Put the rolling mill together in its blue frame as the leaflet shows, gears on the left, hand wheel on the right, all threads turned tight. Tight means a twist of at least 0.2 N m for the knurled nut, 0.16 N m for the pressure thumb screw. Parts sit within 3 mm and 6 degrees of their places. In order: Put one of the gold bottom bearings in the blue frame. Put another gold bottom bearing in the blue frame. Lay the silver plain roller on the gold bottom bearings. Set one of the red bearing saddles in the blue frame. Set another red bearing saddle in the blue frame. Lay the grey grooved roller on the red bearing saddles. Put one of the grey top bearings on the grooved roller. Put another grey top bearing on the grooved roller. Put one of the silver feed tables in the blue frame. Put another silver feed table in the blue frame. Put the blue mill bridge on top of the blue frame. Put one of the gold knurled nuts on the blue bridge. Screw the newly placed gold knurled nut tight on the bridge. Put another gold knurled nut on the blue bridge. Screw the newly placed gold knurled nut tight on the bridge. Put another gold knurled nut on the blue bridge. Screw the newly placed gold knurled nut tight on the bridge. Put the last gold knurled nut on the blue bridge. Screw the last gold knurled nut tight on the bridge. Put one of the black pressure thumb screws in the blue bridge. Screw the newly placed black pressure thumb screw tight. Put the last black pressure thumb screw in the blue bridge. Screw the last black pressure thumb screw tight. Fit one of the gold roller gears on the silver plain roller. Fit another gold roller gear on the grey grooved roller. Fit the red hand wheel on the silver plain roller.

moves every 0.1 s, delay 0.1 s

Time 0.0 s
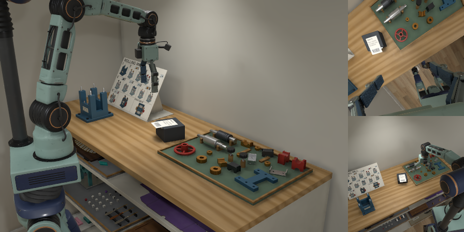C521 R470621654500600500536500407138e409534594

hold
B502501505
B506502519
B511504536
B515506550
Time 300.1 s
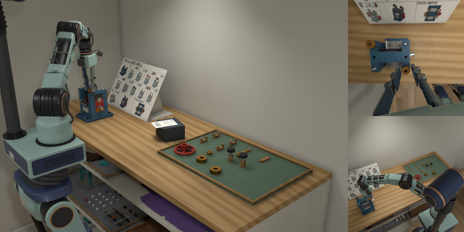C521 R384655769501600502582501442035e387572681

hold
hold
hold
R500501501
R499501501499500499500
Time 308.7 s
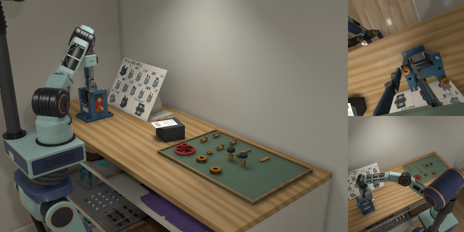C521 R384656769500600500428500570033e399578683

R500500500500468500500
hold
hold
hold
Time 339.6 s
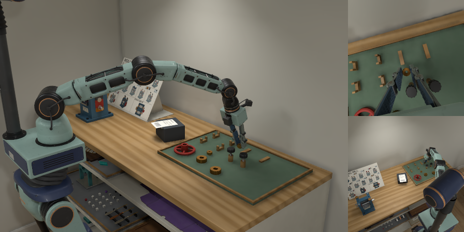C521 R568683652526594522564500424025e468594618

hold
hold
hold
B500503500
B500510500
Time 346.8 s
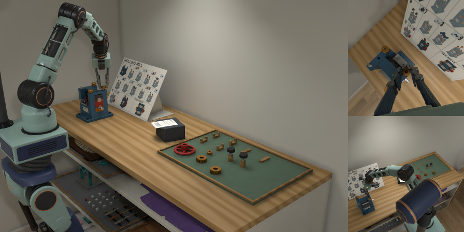C521 R400655782495594534599500516028e391552681

hold
R500499500499500500500
R500498499496500500500
R500499499491500498500
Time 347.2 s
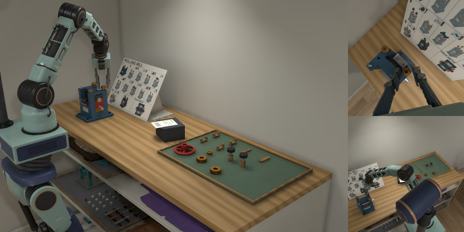C521 R400655782495594533599500516035e391552682

R500500500485500497500
R500501501483500497500
R501502501484500497500
R501501500487500498500
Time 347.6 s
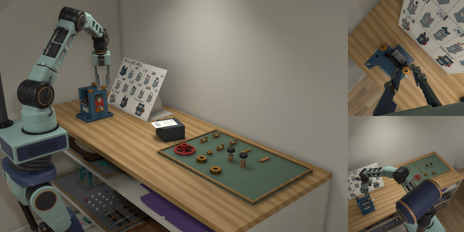C521 R400655782498599512599500516035e388560693

R499501500492500499500
R500501499496500499500
hold
hold
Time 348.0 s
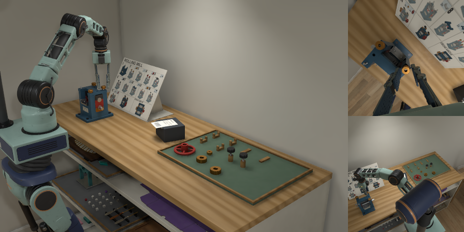C521 R400655782500600500599500517035e387565698

hold
hold
R499500501500500500497
R499500502
hold
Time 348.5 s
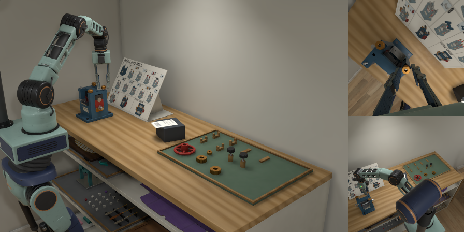C521 R399655782500600500599500517033e387565698

R500500500500496500500
R500500500500475500500
R500500500500453500500
R501500500500443500500
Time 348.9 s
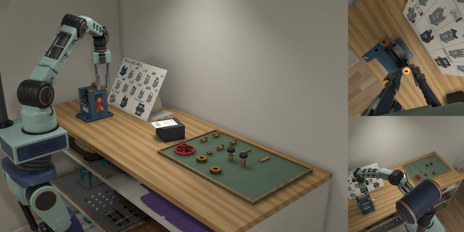C521 R399655783500600500586500551032e389566698

R500500500500441500500
R500500500500441500500
R500501500500442500500
R500500500500442500500
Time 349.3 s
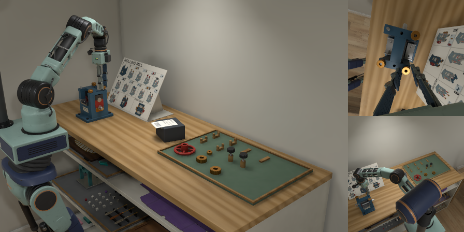C521 R400655782500600500514500599032e394568697

R500500500500442500500
R499500500500442501500
R500500500500446501482
R500500501500466500500
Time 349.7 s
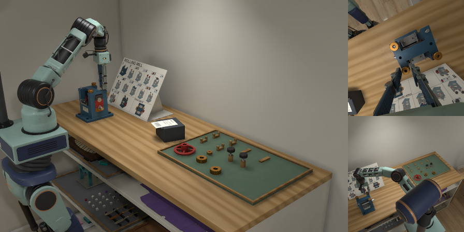C521 R399655782500600500441500581032e398570696

R500500500500488500500
hold
hold
hold
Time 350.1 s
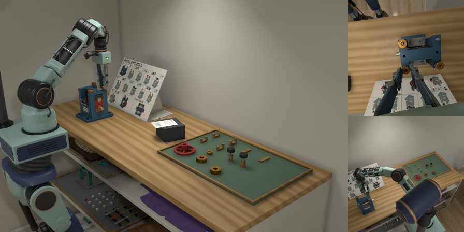C521 R400655782500600500426500567025e400571696

R499500501500524500500
R499500501500547500500
R499500501500555500500e493495500
R499500501500555500500
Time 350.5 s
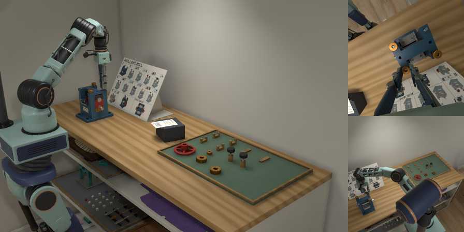C521 R400655782500600500473500596025e397569697

R499500501500555499500
R499500501500556499500
R499500501500556500500
R499500501500555500500
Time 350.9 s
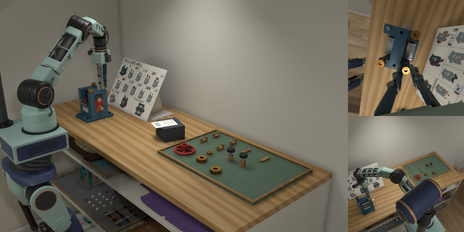C521 R400655782500600500553500585025e392567697

R499500501500556500500
R499500501500556500500
R500500501500556500500
R500500501500556500500
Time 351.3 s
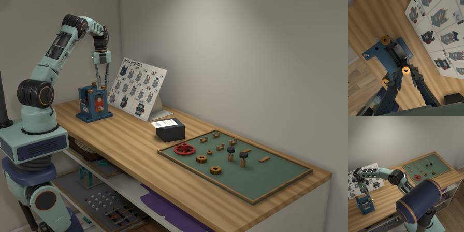C521 R400655782499600500599501516025e387565698

R500500501500555499500
R500500501500555499500
R500500501500555500500
R500500501500555500500
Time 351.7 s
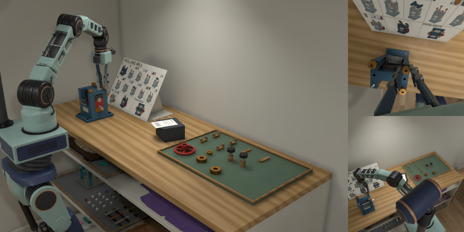C521 R399655782500600500584500446025e383564699

R500500501500555499500
R500500501500555499500
R500500500500555499500
R500500500500555499500
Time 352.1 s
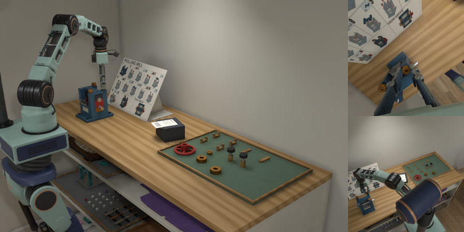C521 R399655782500600500506500400025e377564701

R501500500500555500500
R501500500500555500500
R501500500500556499500
R500500500499555499500
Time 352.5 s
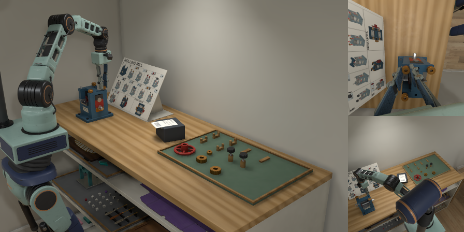C521 R399656782499600500429500429025e372564702

R501500500499555499500
R501500500500551499510
R501500500500532499508
hold
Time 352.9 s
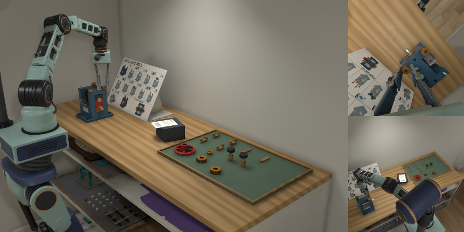C521 R400655782500600500400500491033e368565704

R500500500500501500500
R499500500500496500500
R500500500500476500500
R500500500500455500500
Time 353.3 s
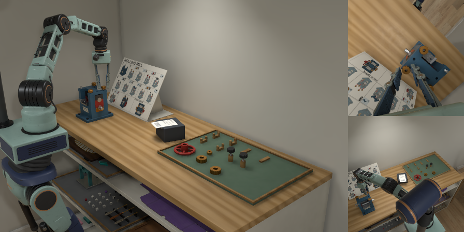C521 R399656783500600500403500477033e369565703

R500500500500447501500
R500500500500445501500
R500500500500445500500
R500500500500444500500
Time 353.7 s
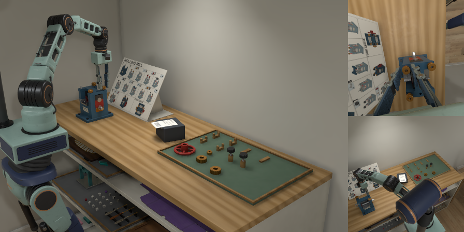C521 R400656783500600500451500413033e373564702

R500500500500445501500
R500501500500445501500
R500500500500445500500
R499500500500445500500
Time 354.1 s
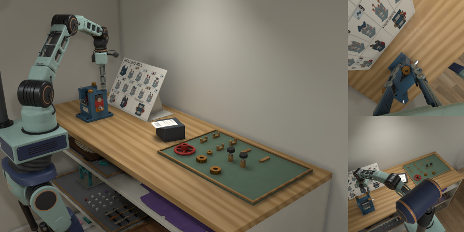C521 R400656783500600500522500402033e377564701

R500500500500444501500
R501501500500445501500
R500500500500446500500
R499500500500446500500
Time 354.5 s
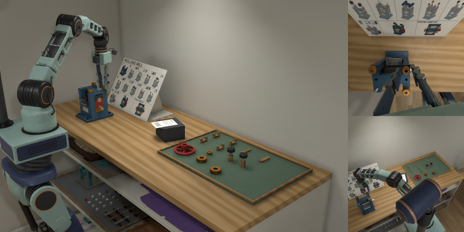C521 R400656783500600500592500461033e383564699

R499500500500445500500e514503497
R501500500500445500500
R501500500500445500500
R500500500500445500500
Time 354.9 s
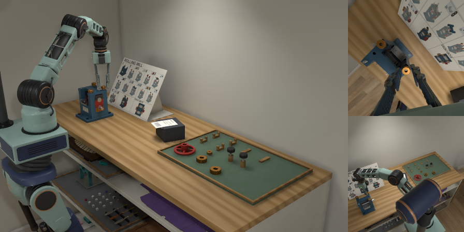C521 R400656783500600500591500542033e389566698

R499500500500445501500
R499500500500445501500
R500500500500445500500
R500500500500445500500
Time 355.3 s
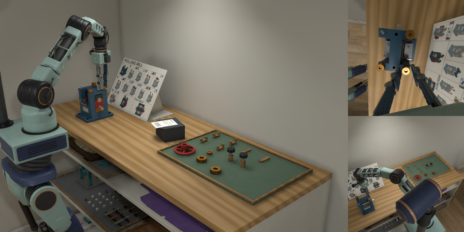C521 R399656783500600500529500596033e394568697

R500500500500445500500
R501501500500446500500
R500500500500445500500
R500500500501449501481
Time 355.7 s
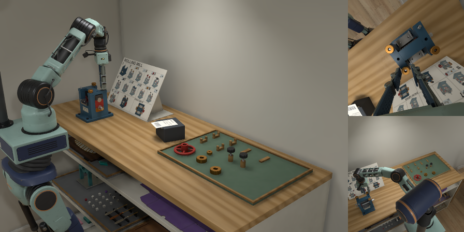C521 R400656783500600500448500585033e398570697

R500500500500469501500
R500500500500489500500
hold
hold
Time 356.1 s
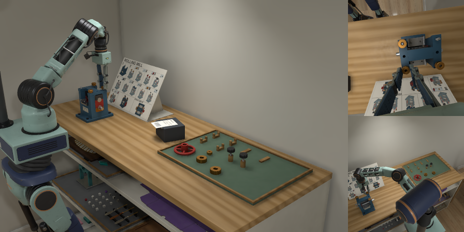C521 R400656782500600500426500567025e400571696

hold
R499500501500524500500
R499500501500547500500
R499500501500554500500
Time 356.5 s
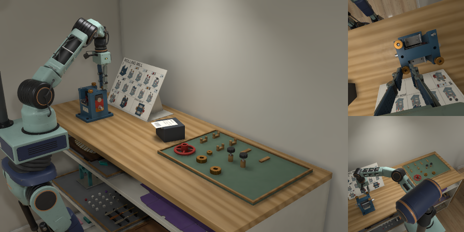C521 R400656782500600500454500589024e398570696

R499500501500555500500
R499500501500556499500
R499500501500556499500
R499500501500555500500e492497502
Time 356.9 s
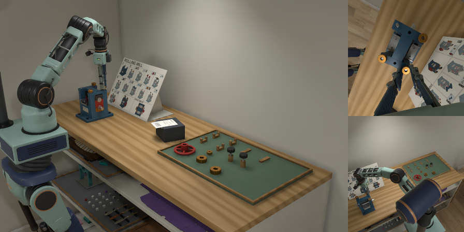C521 R400656782500600500524500597024e394568697

R499500501500556500500
R499500501500556500500
R499500501500556500500
R500500501500556500500
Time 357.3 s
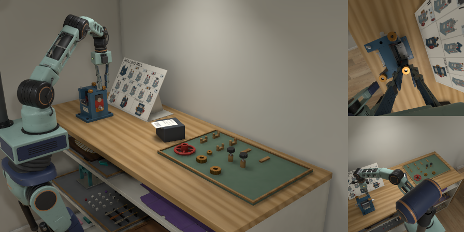C521 R400656782500600500589500547024e390566698

R500500501500556500500
R500500501500556499500
R500500501500555499500
R500500501500555500500
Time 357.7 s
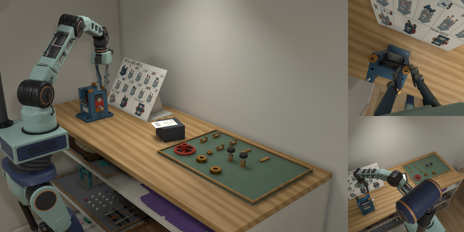C521 R399656782500600500589500455024e383565699

R500500501500556500500
R500500501500556499500
R500500501500555499500
R500500500500555499500
